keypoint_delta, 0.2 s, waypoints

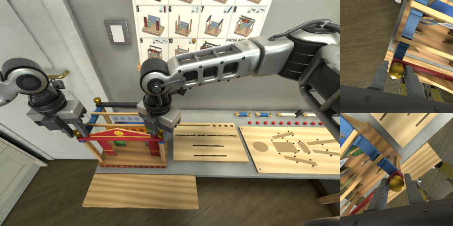R -29 356 239, 0 100 0, 85 0 -53, 32. L -299 356 243, 0 100 0, 100 0 10, 32. Base. Head -7 47. Camera 598, 0 73 68, 100 0 0

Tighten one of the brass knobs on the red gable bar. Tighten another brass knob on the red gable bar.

R500500501493501475509500520 L500500500492501523508501478 B500500500 E497500
